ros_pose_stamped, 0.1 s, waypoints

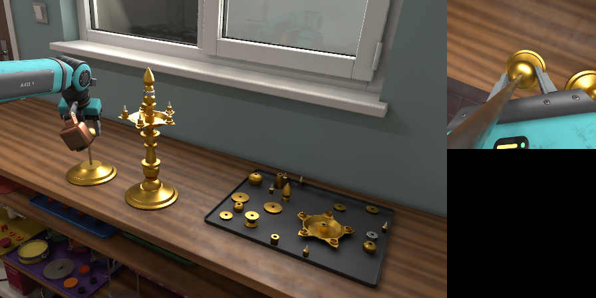R 542 -34 155, 40 7 -91, 18 -98 0, 55. Base. Camera -474 -572 622, 90 9 -42, 13 -99 6
pose: {position: {x: 0.5423, y: -0.0343, z: 0.1550}, orientation: {x: -0.974, y: -0.086, z: -0.208, w: 0.020}}
gripper: {position: 0.0549}
base: {forward: 0.0000, left: 0.0000, turn_left: 0.000}

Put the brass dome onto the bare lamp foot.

pose: {position: {x: 0.5423, y: -0.0343, z: 0.0604}, orientation: {x: -0.975, y: -0.086, z: -0.205, w: 0.016}}
gripper: {position: 0.0451}
base: {forward: 0.0002, left: 0.0004, turn_left: 0.000}
